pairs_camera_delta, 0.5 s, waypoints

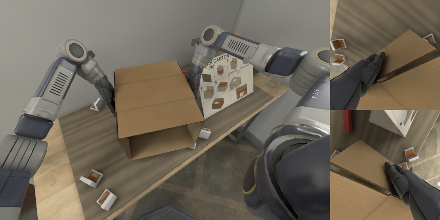R 38 -87 617, -86 49 14, 45 61 65, 27, tips 56 104 74, 27 141 99, 4 151 105, -17 144 98, -40 123 85. L -139 -56 591, 89 16 42, 38 -77 -52, 28, tips 55 -104 74, 27 -143 97, 4 -152 104, -18 -144 99, -40 -123 85. Base. Head -20 50. Camera 677, 0 -64 -77

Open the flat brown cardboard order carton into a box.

R: position x=-2 y=+0 z=+0 rotation rx=-0.3 ry=-0.6 rz=+0.6 grip=-1 thumb thumb_x=+0 thumb_y=+0 thumb_z=+0 index index_x=-1 index_y=+0 index_z=+0 middle middle_x=+0 middle_y=-3 middle_z=+3 ring ring_x=+0 ring_y=+0 ring_z=-1 little little_x=+0 little_y=+0 little_z=-1 | L: position x=+3 y=-1 z=+0 rotation rx=+0.2 ry=+0.5 rz=-0.6 grip=-2 index index_x=+0 index_y=+0 index_z=+0 middle middle_x=+0 middle_y=+4 middle_z=+4 ring ring_x=+0 ring_y=+1 ring_z=+0 little little_x=-1 little_y=+0 little_z=+0 | base forward=+0 left=+0 turn_left=+0.0 | head pan=-0.1 tilt=+0.0
